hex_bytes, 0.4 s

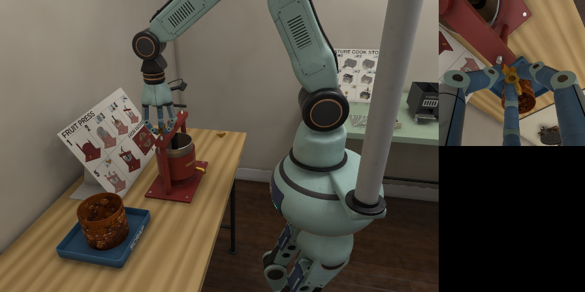R -187 427 820, 0 100 -1, 14 -1 -99, 13, tips 0 -15 145, 14 7 146, -12 6 145. Base. Camera 1506, -1 51 86, 100 2 0

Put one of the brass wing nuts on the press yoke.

7D87447F9818814812FFF800800800800800800800800800800800800
